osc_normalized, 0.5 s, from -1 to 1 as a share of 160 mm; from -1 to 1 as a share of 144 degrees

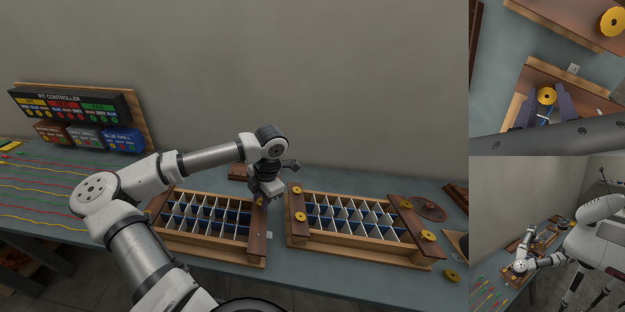R 601 1 956, 0 1 -100, -78 -62 0, 29. Base. Camera 254 17 1409, 77 15 -63, 19 -98 0

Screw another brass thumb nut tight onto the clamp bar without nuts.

[-0.002, 0.004, -0.001, 0.000, 0.000, -0.001, 0.21, 0.000, 0.000, 0.000]
